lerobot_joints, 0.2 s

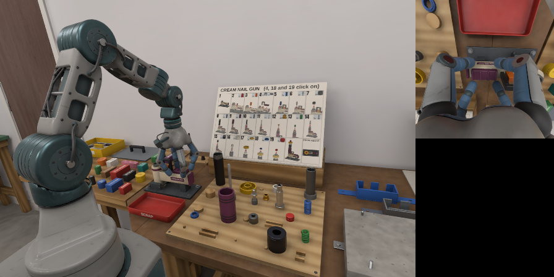R joints -54 65 24 107 0 49 -53, 531 57 80, 0 0 -100, 75 66 0, 61, tips 0 -41 157, 39 0 157, 0 39 157, -39 0 157. Torso joints 569. Base. Camera -156 -351 446, 88 37 -31, 35 -93 -11
{"j1.pos": -53.6, "j2.pos": 65.2, "j3.pos": 24.4, "j4.pos": 106.8, "j5.pos": 0.0, "j6.pos": 48.7, "j7.pos": -52.8, "grip.pos": 38, "thumb_x.pos": 0.0, "thumb_y.pos": -40.6, "thumb_z.pos": 156.8, "index_x.pos": 39.2, "index_y.pos": 0.0, "index_z.pos": 157.0, "middle_x.pos": 0.0, "middle_y.pos": 39.3, "middle_z.pos": 157.0, "ring_x.pos": -39.5, "ring_y.pos": 0.0, "ring_z.pos": 157.3, "t1.pos": 569.4, "forward.pos": 0.0, "left.pos": 0.0, "turn_left.pos": 0.0}

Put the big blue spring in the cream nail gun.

{"j1.pos": -53.6, "j2.pos": 65.1, "j3.pos": 24.0, "j4.pos": 106.7, "j5.pos": 0.0, "j6.pos": 49.2, "j7.pos": -52.8, "grip.pos": 40, "thumb_x.pos": 0.0, "thumb_y.pos": -41.6, "thumb_z.pos": 156.9, "index_x.pos": 41.3, "index_y.pos": 0.0, "index_z.pos": 156.9, "middle_x.pos": 0.0, "middle_y.pos": 41.5, "middle_z.pos": 157.0, "ring_x.pos": -41.7, "ring_y.pos": 0.0, "ring_z.pos": 157.2, "t1.pos": 569.4, "forward.pos": 0.0, "left.pos": 0.0, "turn_left.pos": 0.0}
